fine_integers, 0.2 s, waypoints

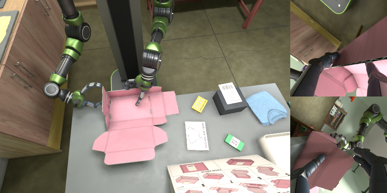R 417 -147 87, -10 100 1, -62 -7 78, 72, tips 0 -44 145, 12 45 147, -12 45 147. L 405 4 49, -7 -65 -76, 83 38 -40, 75, tips 0 76 145, 12 -7 148, -12 -26 147. Base. Camera 843 67 819, -46 1 -89, 12 99 -5
41662,-14677,8705,-7364,18233,19015,7215,0,-4382,14519,1152,4542,14672,-1152,4543,14672,40476,353,4860,13183,23693,-9324,7527,0,7602,14528,1151,-698,14776,-1151,-2572,14671,0,0,0

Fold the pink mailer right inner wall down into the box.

45721,-14508,8126,-7894,18558,18441,7439,0,-4563,14543,1152,4576,14673,-1152,4576,14673,40008,436,3544,12915,24179,-10111,7767,0,7950,14372,1152,-453,14689,-1151,-2620,14659,-1,5,1
